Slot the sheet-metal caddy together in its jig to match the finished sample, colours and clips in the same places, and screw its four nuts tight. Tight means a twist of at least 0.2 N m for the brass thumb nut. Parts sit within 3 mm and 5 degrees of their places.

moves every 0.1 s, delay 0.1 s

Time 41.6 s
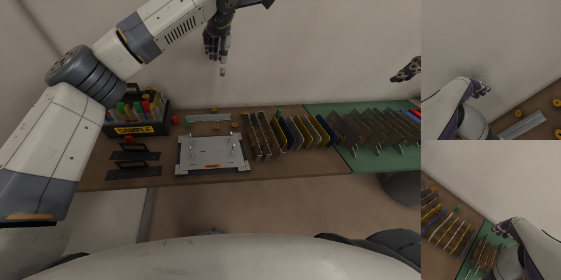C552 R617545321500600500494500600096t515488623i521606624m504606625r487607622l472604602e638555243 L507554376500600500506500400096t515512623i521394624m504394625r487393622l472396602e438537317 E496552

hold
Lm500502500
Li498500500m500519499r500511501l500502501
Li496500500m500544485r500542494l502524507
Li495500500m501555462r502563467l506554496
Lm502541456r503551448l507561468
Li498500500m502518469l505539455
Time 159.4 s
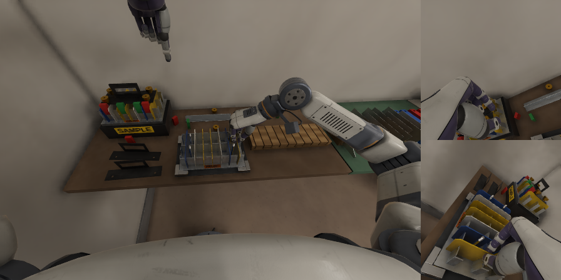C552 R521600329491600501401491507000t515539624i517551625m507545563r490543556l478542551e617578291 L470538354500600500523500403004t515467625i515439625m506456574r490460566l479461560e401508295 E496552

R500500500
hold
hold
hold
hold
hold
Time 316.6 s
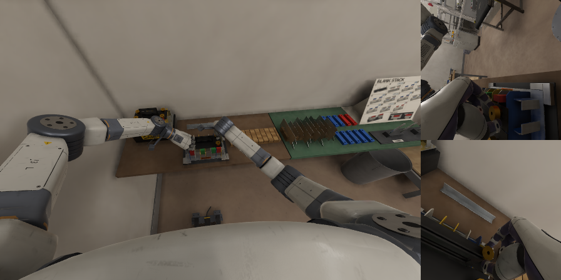C554 R508661378499600502495498600011t512529624i516565625m506544566r490540559l479539553e567619292 L472661361535584542420502561010t516471624i516435625m507456569r490460561l479461555e402570304 E493553

R499499500500452500500i500503500l500500501 L505500498500452500500t501503500i500498500r500500501
R501500501500452500500 L505499499500452500500t501502500
R502500501500454500500t500499500i500500499m500500501r500500501 L505500501500453500500
R502500502499454501500i500499500 L505500501501455500500i500499500m500500501r500500501l500500501
R501500502499454501500 L505500501501456500500i499499500m500500502r500500502l500500502
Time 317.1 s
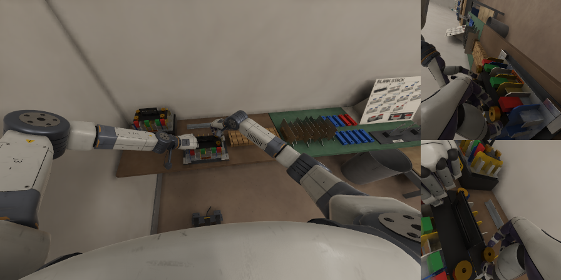C553 R507661378500600502425499566014t512526624i515568625m506544568r490540560l479539555e579609300 L472661361494584553401503485015t516474624i516433625m507456571r490460563l479461556e398565303 E493553

R499499501500465501500 L503500500500467500500t499501500i499499500
R499499500500483501500 L501500499500484500500m500500502
Rt502499500i500501500m500500502r500500502l500500502
L501500500i500499500r500500501l500500501
Rt502499500m500500502r500500502
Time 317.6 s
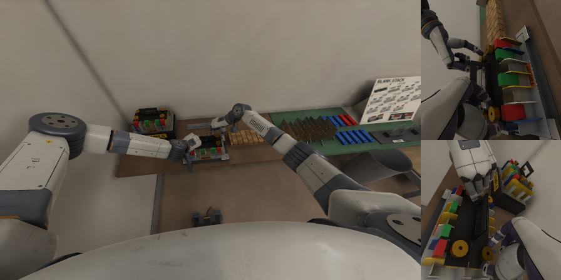C554 R508661379498600501403498524015t513526624i515568625m506544569r490540561l479539555e575603307 L472661360471584545418503442016t515475624i515432625m507456573r490460565l478461558e404570305 E493553

R500500500m500500502r500500502l500500502 Lm500500501
Rt501499500m500500502r500500502
R500501500m500500502l500500502
R501502500m500500502r500500502
Rm500500502
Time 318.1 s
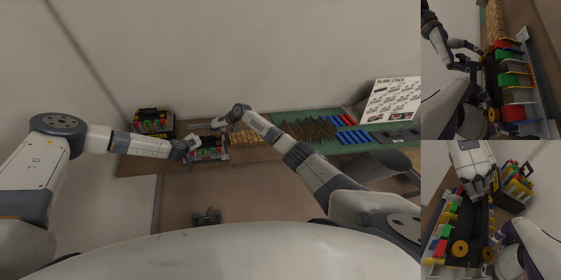C554 R508661379498600500403498524016t515525624i515569625m506544572r490540565l478539558e575603307 L473661361471584546418503443017t515475624i515431625m507456574r490460566l478461559e404570305 E493553

Rm500500502 Ll501500501
hold
R500500500500496500500t500504500i500495500 L500500500500495500500t500496500i500504500
R500500500500479499500 L502500502500477500500e519508507
R500500500500470500500i500495500 L503500502500469500500t500496500i500504500
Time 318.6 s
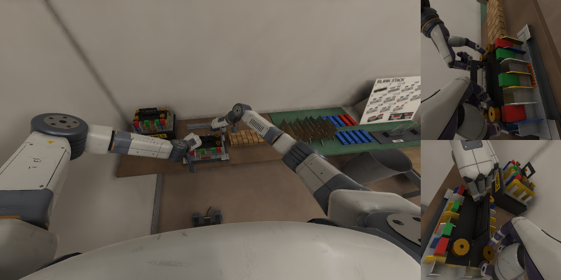C553 R508661379498600500402498519014t515526624i515567626m506543574r490540566l478539559e575603308 L472661361468584544422503437015t515474624i515432625m507456574r490460566l479461560e404570305 E493553

R500500501500495500500t500503500i500499499 L502500501500495501500t500501500i500505500
R501500501500528500500t500501500i500496499e525509486 L499500499500527501500e480487494
R501500498500545500500t500507499i501492498m500500498r500501498l501500499e533517476 L496499497500544500500i500505500
R499499497500547501500t501510497i502486496m500500497r500500497l501500497e518526470 L495499497500547500500
R499500499501547501500t501510497i502485496m500500497e503531469 L495500498500547500500t500494499i501506498r500499500l500500499
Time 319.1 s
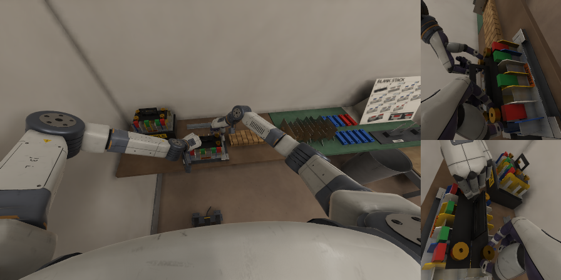C553 R508661379499600500409499541010t514529624i515566625m507544573r490540565l479539559e577604306 L473661361478584550410502456014t515475624i515436626m507456574r490460566l479461560e403568305 E493553

R500500501501547500500t502511497i502485496m500500497r500500497 L495500498500547500500t501489498i502511497m500500497r500499498l500500497
R500499500501547500500m500500497r500500497l500500498 L494501499499548500500t501486497i502513496r500500497
R500499500501548500500t502511497m500500497l500500498 L493501500499549500500m500500497r500500497l501500497
R500499500501549500500m500500497r500500497l501501498 L493501501499549500500t500487497i502514496m500500497r500500497l501499498
R500499501500545500500t502509498i502489497l500500498 L494501502499544500500t500490498i502511497l500500498
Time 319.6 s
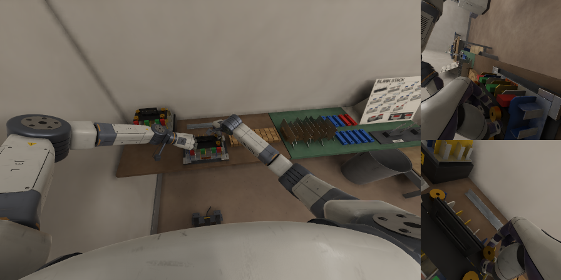C553 R508661379499600502470498595009t515529624i515565625m507544568r491540561l479539555e573617294 L472661361523584550408502539010t516472624i515437626m507456571r490460563l479461556e397568302 E493553

R500499501500514500500t500503499i500496499m500500501r500501500l501500500e491502500 L497501500499514500500t500497500i501505499m500501500r500500501l500500501
R500499500501478499500t500499500i500501500r500500502l500499501 L501501498500478500500t500502500i500500499m500500502
R501499500501457499500t500498500i500504500 L503500498500457500500t500504500i500498500
R500499500500452500500t499497500i500504500 L504500498500452500500t501505500i500497500
R500500501499452500500 L505500500500452500500
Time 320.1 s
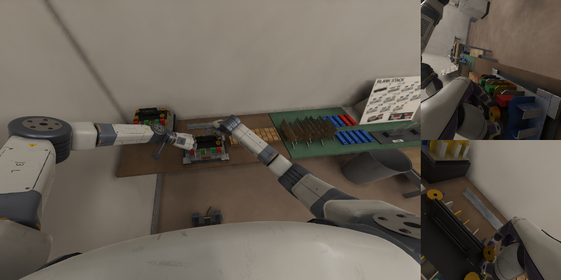C553 R508661379500600502457498590013t515527624i515568626m507544569r491540561l479539555e572617294 L472661361516584552403502526015t516475624i515434626m507456571r490460563l479460557e397569302 E493553

R501500502499453501500t500499500 L505500500500453500500
R501500502500454501500i500501500m500500501r500500501l500500501 L504500501500454500500t500499500i500497500m500500501r500500501l500500501
R501499501500454501500t500502500i500497500m499500505r499501505l500500505 L504500501500454500500t499496500i500502499m499501503r500500503l500501503
R499499500500453501500t500504500i500495500 L504501501500453500500t499494500i500507499
R498498501500453501500i500494500 L504500501500453501500t499495500i500507500
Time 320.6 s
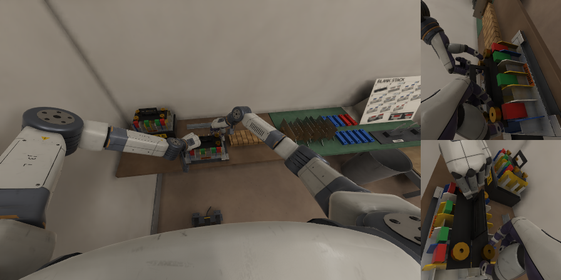C553 R508661379499600501404499529014t515527624i515569626m506544572r490540564l479539558e577606305 L472661361473584546416503445016t515475625i515433626m506457573r490460565l479461559e403566306 E493553

R499499500500479501500t500503500i500499499r500500501 L502500500500479501500t500500499
R500499500500517500500t500501500i500496499 L500500498501517501500t501495499i500503499e489492497
R501500499500540500500t501507498i501493498m500500499r500500499l500500499 L496500497501540500500t501490498i501507497m500499498r500500498l500499498
R500499498500546500500t502510497i502486497m500500497r500500497l501500497e525520474 L496499496500546500500t501485497i502510496m500500497r500500497l501500497
R499500499500546501500t502512497i502486496 L496500498500546500500t500485496i502511496l501500497
